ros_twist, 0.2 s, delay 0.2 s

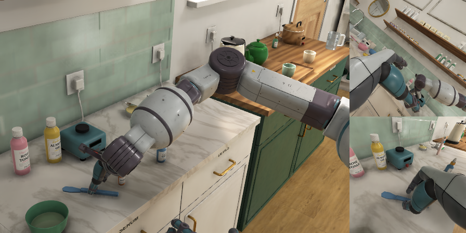R 902 -311 33, 42 -9 -90, -26 -96 -3, 13, tips 21 35 153, 23 82 155, 9 54 93. L 653 93 218, 20 -98 -4, -93 -18 -33, 119, tips 21 13 152, 30 -130 154, 6 -130 154. Camera 838 690 816, -15 -87 -47, -99 13 7

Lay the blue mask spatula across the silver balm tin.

right_twist: {linear: {x: 0.001, y: -0.002, z: -0.014}, angular: {x: 0.00, y: 0.00, z: 0.00}}
right_gripper: {position: 0.013}
right_thumb: {thumb_x: 0.000, thumb_y: 0.000, thumb_z: 0.000}
right_index: {index_x: 0.000, index_y: 0.000, index_z: 0.000}
right_middle: {middle_x: 0.000, middle_y: 0.000, middle_z: 0.000}
left_twist: {linear: {x: 0.000, y: 0.000, z: 0.000}, angular: {x: 0.00, y: 0.00, z: 0.00}}
left_gripper: {position: 0.119}
left_thumb: {thumb_x: 0.000, thumb_y: 0.000, thumb_z: 0.000}
left_index: {index_x: 0.000, index_y: 0.000, index_z: 0.000}
left_middle: {middle_x: 0.000, middle_y: 0.000, middle_z: 0.000}
